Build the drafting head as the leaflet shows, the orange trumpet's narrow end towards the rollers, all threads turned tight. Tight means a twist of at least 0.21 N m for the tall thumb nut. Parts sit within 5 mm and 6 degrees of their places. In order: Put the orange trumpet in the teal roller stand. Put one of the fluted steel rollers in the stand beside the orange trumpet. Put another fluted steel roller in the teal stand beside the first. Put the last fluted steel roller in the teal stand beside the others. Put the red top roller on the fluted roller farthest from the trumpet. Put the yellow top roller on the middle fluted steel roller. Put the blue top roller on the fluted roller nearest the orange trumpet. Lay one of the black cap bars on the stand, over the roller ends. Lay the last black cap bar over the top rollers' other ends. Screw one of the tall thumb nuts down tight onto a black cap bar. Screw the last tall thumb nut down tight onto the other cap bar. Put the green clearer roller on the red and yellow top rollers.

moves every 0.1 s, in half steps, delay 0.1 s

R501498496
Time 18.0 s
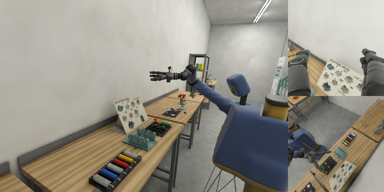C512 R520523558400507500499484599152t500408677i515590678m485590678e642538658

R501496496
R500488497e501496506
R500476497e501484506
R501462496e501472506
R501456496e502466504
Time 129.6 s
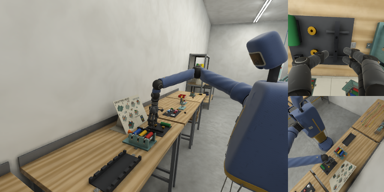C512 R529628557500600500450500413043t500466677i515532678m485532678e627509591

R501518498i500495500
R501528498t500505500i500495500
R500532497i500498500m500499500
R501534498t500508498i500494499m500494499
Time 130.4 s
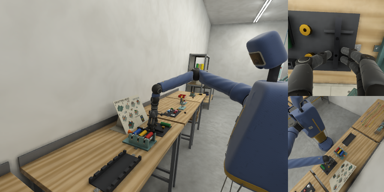C512 R529638558500600500450500413027t500475676i515524678m485525677e625515591

hold
Rm500501500
Rt500504500i500494500m500495500
hold
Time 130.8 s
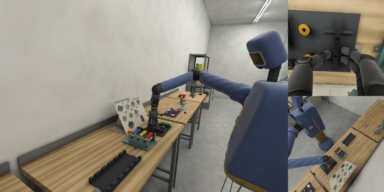C512 R529639557500600500451500413029t500474676i515525678m485525678e625515591

Rt500505500m500495500
Rt500505500i500494500m500495500
Rt500504500i500494500m500495500
Rt500505500i500494500m500495500
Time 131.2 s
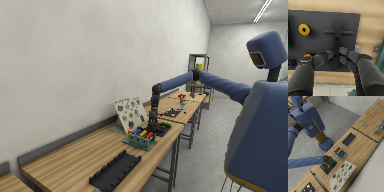C512 R529639557500600500451500413016t500480676i515518679m485519678e625515591

Rt500499500i500499499m500494500
Rt500504499i500495498m500497499
Rt500512495i500489495m500492496
Rt500520491i500484494m500488494
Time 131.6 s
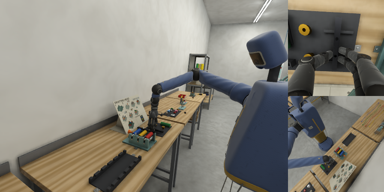C512 R529639557500600500451500413012t500481677i515516678m485515678e625515591

Rt500521490i500483493m500486494
Ri500483493
Rm500485494
hold
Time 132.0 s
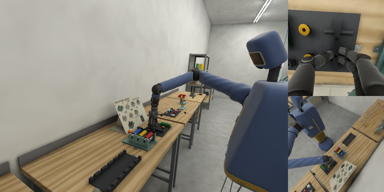C512 R529639557500600500451500413010t500483676i515515678m485515678e625515591

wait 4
R500494497
hold
hold
hold
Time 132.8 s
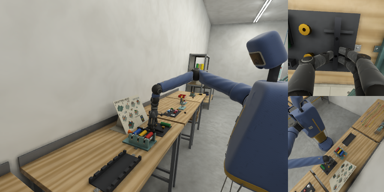C512 R529639557500600500451500413010t500483676i515515678m485515678e625515591

R501478498
R501454498
R500424497
R497406493e510452490
R489390480e503442482
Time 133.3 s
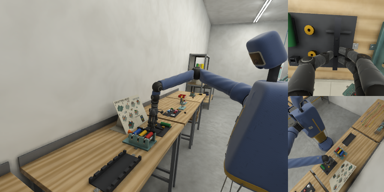C512 R529631558500600500451500413010t500483676i515515678m485515678e627511591

R478388462500500500500e488436472
R460414432e460426452
R445450405498500499500e434446444
R436480389497498500500e420478446
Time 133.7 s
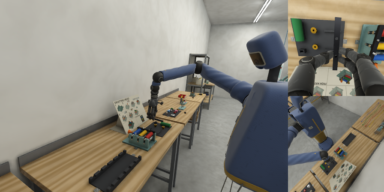C512 R524610550499600500451499413010t500483676i515515678m485515678e625496585

R433492387e419502452
R434496385e415508450
R435498383497500500500e414510444
R435496383e418510442
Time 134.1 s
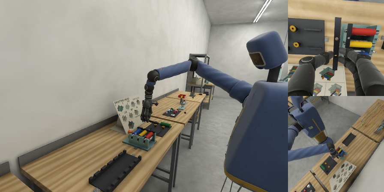C512 R511608527499600499451498413010t500483676i515515678m485515678e608493573

R436496386499498502500e421510439
R440500394e427514441
R446510406499500502500e434516444
R464524433
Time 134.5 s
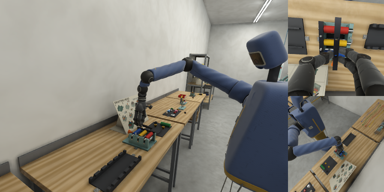C512 R498608504499600498452497412010t500483676i515515678m485515678e591494560

R480532462499500502500
R493524485
hold
R501496498
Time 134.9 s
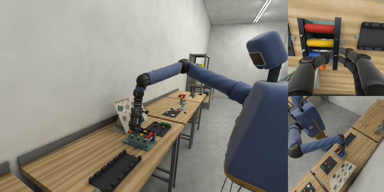C512 R493614495498600497452497412010t500483676i515515678m485515678e584499554

hold
hold
hold
R500498497
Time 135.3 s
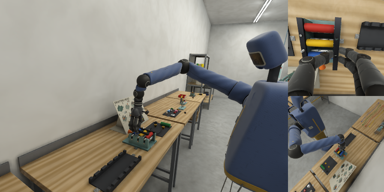C512 R493614495498600497452496412010t500483676i515515678m485515678e584499554

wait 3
R501500496
R501502496
R501506496
R501506496
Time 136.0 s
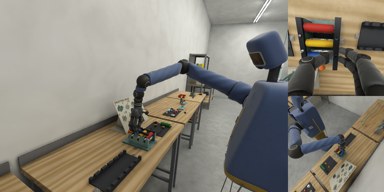C512 R493615494498600497452496412010t500483676i515515678m485515678e583499554

R501506496
R500506497
R501506498
R501506498
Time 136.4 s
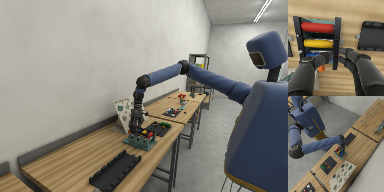C512 R493617494498600497452496412010t500483676i515515678m485515678e583500554

R502506497
R501506496
R500506497
R500506497
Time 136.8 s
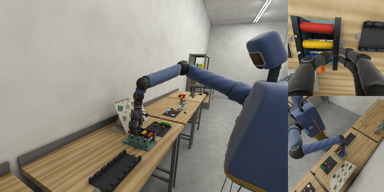C512 R493619494498600497452496412010t500483676i515515678m485515678e583502554

R501506498
R501506498
R501506498
R501506496
